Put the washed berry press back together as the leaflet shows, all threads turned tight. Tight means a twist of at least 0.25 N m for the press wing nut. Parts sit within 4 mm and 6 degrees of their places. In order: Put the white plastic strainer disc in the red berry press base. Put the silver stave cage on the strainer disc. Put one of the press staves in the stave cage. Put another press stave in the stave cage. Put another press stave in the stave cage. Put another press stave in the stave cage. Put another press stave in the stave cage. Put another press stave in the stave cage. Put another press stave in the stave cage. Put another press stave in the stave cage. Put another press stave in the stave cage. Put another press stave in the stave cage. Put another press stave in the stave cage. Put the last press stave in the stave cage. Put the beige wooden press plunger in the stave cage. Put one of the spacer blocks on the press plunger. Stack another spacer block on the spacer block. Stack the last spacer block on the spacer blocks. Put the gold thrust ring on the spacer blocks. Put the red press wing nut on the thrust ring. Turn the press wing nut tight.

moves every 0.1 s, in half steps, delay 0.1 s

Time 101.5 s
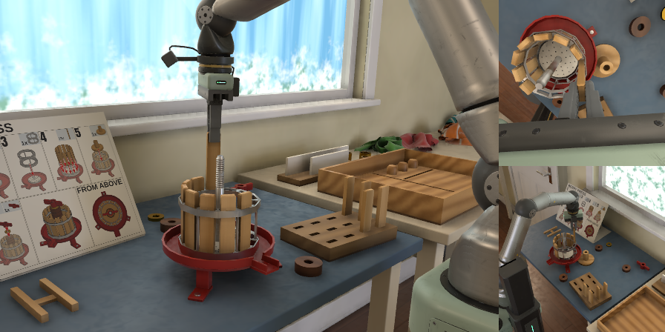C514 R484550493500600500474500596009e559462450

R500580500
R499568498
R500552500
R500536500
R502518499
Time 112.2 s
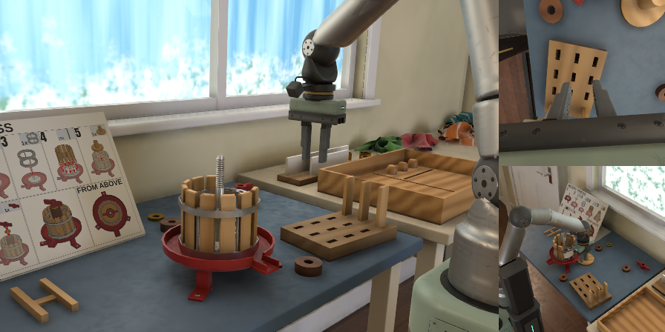C514 R539561516500600499419501559029e583456451

R572518585501518502500
R574520587503518500500
R570520585502518499500
R559524573500516500500
R547528557500514500500
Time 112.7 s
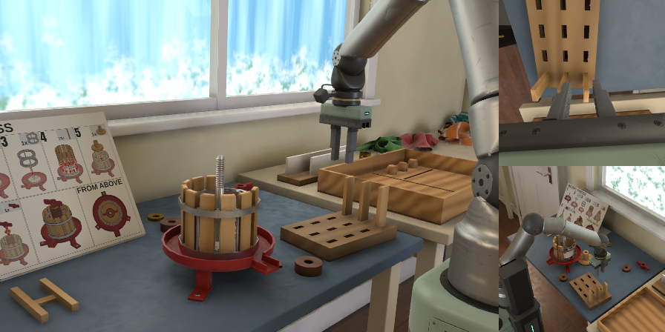C514 R558567540500600499430500572029e586462465

R531534534502512499500
R514536517502508499500e506516523
R504522505
hold
hold
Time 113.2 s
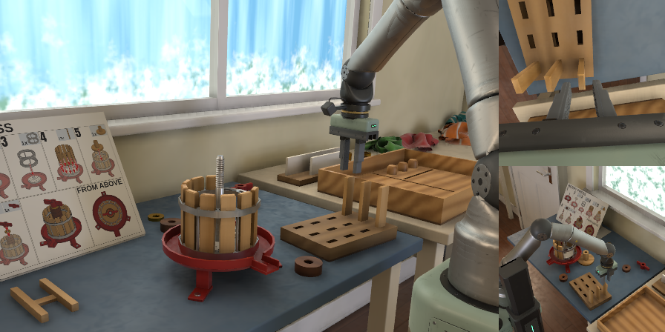C514 R564574547500600499436501577029e588468474

hold
hold
R500518500500502500500
R501536502501504502500
R503540500
R502530499500500500471
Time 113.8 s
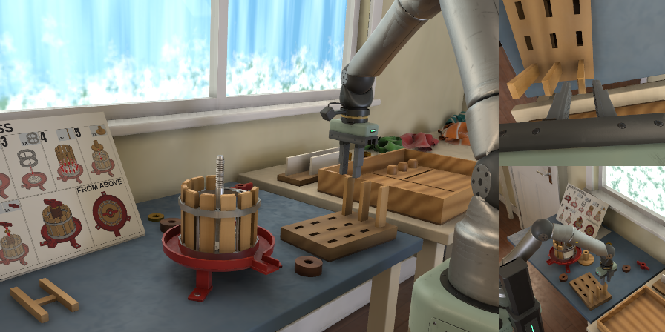C514 R564578547500600500437500578029e587469476

R500516500
hold
hold
R500500500
R500484500
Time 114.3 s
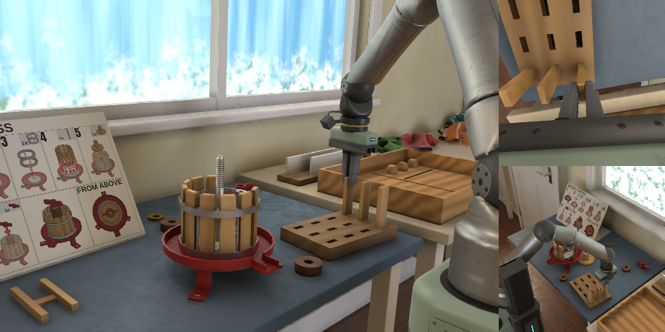C514 R564582547500600500437500578009e587470477

R500464500
R500456500500502500500
R496456498500506500500
R481452487500514500500
R464446472500520500500
